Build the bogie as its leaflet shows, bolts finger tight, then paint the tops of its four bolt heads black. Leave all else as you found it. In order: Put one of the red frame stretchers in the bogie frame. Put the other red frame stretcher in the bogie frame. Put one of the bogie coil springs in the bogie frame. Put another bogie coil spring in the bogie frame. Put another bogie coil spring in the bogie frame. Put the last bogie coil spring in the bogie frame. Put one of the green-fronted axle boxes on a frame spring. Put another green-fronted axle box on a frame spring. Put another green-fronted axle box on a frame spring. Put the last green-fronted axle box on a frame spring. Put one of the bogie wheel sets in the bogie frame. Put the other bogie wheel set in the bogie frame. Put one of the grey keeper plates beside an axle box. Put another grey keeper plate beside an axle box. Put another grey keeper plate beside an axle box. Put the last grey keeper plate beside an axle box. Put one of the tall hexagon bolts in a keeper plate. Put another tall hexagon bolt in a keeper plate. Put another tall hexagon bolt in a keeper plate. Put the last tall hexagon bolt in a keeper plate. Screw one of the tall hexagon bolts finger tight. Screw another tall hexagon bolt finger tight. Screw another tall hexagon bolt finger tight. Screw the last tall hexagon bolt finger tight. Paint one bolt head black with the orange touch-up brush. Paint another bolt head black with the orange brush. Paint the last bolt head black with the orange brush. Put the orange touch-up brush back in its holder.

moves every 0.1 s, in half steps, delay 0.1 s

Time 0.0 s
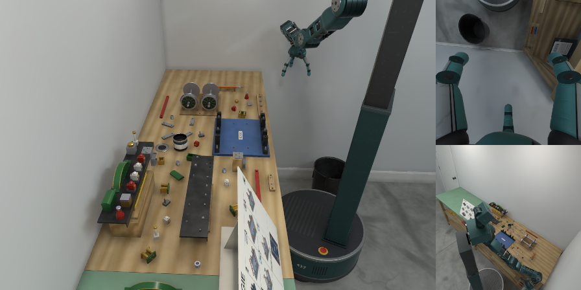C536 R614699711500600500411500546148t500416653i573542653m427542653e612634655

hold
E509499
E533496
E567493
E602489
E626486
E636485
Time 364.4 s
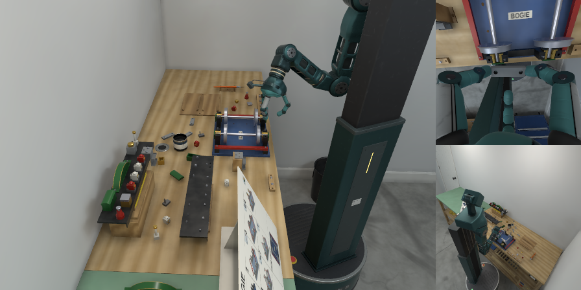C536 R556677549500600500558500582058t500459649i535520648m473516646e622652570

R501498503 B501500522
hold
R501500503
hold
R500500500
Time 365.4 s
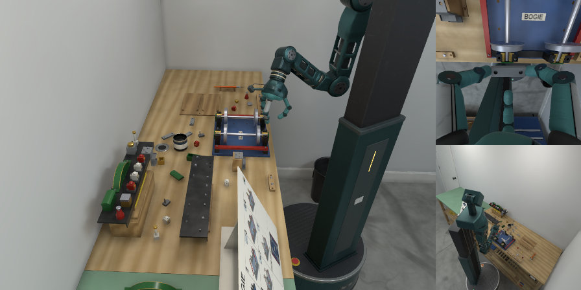C536 R556681545500600500553500585058t500459649i535520648m473516646e624653571

R501564498500500500500t500507498i494495498
R500542500i494495498
Ri494495498
Ri493495498
hold
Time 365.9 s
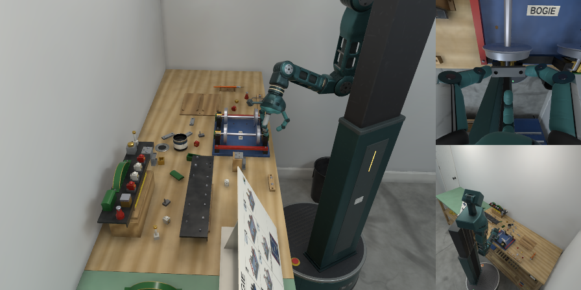C536 R556691545500600500553500585058t500460648i535520648m473516646e628652571

hold
hold
R500502496499504502500
R500506496499506502500
hold
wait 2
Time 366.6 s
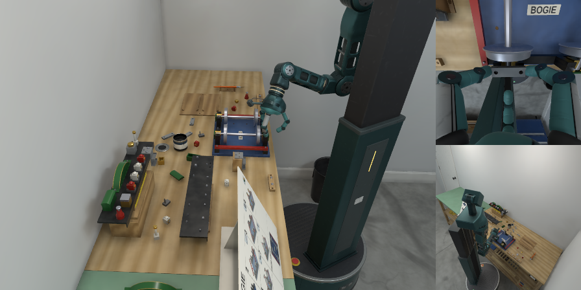C536 R556692544499600500555501583058t500460648i535520648m473516646e628652571

R500500500499502502500
R501502498
R503508499
R502514501
R500514500
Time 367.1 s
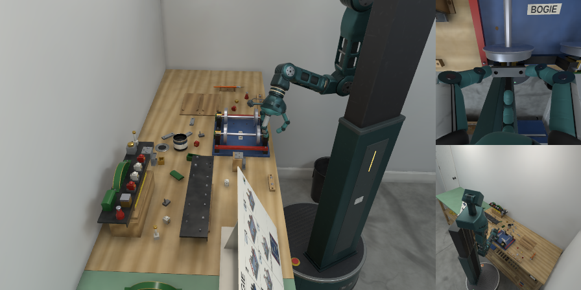C536 R556694544498600499556501583058t500460648i535520648m473516646e630652572

R500510500
R500506500
hold
hold
Rt500504499i495496499
Rt500502500i498499500
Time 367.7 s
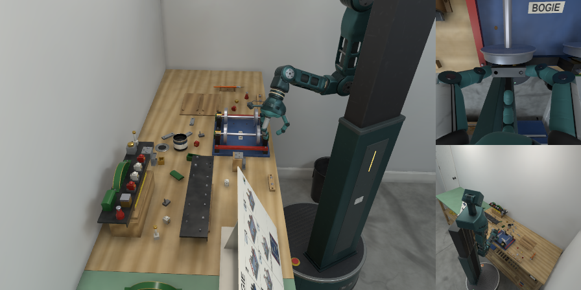C536 R556695544498600499556501583058t500460648i535520648m473516646e630652572

Rt500500501i500500501m500500501
Rt500499502i501501502m499501502
Rt500498503i502501503m498501504
Rt500498503i502501503m498501505
Rt500496501i503502502m494503504
Rt500497501m492504503
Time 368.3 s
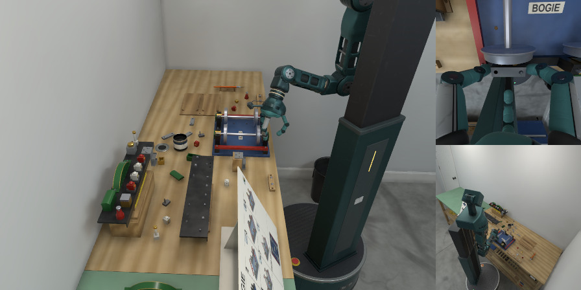C536 R556695544498600499556501583067t500456652i539522652m469518651e630652572

Rt500497500i502501500m492505501
Rm494504500
R500498500t500499500
R500490500m497501500
R500478500
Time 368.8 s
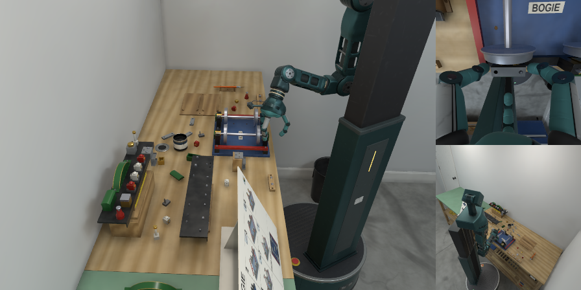C536 R556695544498600499556501583077t500453652i541523652m460523652e630652572

R500460500
R500450500
R500464500
R500484500
hold
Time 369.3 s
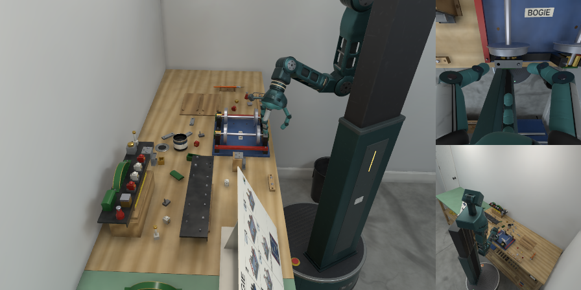C536 R556686544498600499556501583077t500453652i541523652m460523653e627653571

hold
R496480500500502500500t500503500i498499500m502499499
R485460505500504500500t500508494i493496493m507496492
R449452513500514500500t500511489i490494488m510494487
R410456523500526500500t500512485i489494485m511494486
